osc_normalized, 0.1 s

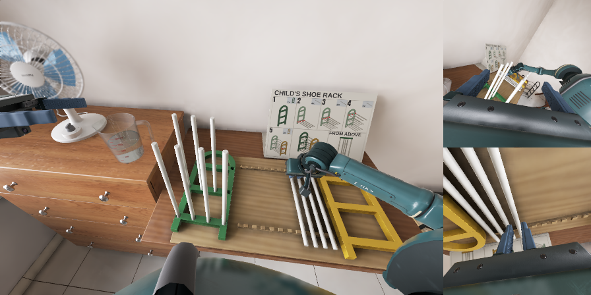R 470 -362 62, 40 -13 -90, 30 95 -1, 17. L 463 224 410, 6 -100 -7, -95 -8 29, 110. Base. Camera 111 -15 582, 73 -14 -67, -19 -98 0

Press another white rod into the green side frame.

[0.001, -0.001, -0.051, 0.000, 0.000, 0.000, 0.68, 0.000, 0.000, 0.000, 0.000, 0.000, 0.000, -1.00, 0.000, 0.000, 0.000]
